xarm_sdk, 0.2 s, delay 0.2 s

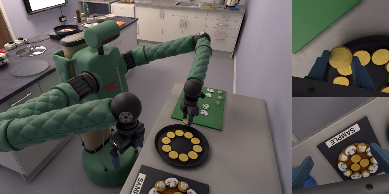R 643 -492 223, 0 0 -100, 8 100 0, 110. L 691 -47 66, -1 1 -100, 78 -63 -1, 43. Camera 921 -825 775, -44 69 -58, 84 54 1
right.set_servo_cartesian([643.0, -492.3, 223.0, -180.0, -0.2, 175.2])
right.set_gripper_position(850)
left.set_servo_cartesian([690.6, -47.0, 65.6, -179.6, -0.1, 51.0])
left.set_gripper_position(332)

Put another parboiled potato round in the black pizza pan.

right.set_servo_cartesian([642.9, -492.2, 223.0, -180.0, -0.2, 175.2])
left.set_servo_cartesian([721.9, -130.7, 48.2, -180.1, -0.3, 50.0])
left.set_gripper_position(313)
